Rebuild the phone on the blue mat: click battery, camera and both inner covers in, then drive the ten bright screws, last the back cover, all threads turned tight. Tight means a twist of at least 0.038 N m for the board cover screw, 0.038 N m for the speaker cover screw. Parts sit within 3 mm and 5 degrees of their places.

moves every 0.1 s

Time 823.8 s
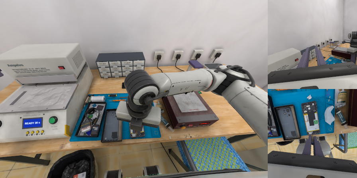C546 R504606284499600500598501480009e575551306 L410537300561499579579500439024e382515176 E495546

R500503500499535500500e502486501
R500502500499513500500
hold
hold
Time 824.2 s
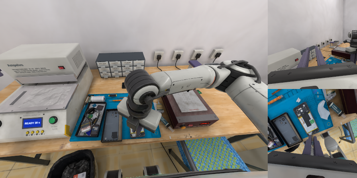C546 R504605284499600500588501452009e576547306 L410537300561499579579500439024e382515176 E495546

R500500500
R499499500500497500500
R499498500500476500500
R500499500500454500500
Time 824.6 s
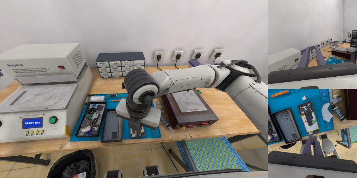C546 R504605284499600499594501466009e576547306 L410537300561499579579500439024e382515176 E495546

R500500500500444500500
R501500500500442500500
R501500500501442500500
R501500501501441500500
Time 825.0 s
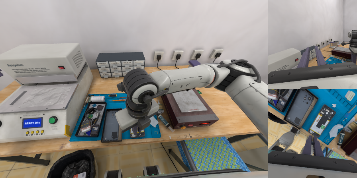C546 R504605284500600499581500559009e576547306 L410537300561499579579500439024e382515176 E495546

R500500501500441500500
R500500500499442500500
R500500500500442500500
R500500501500442500500
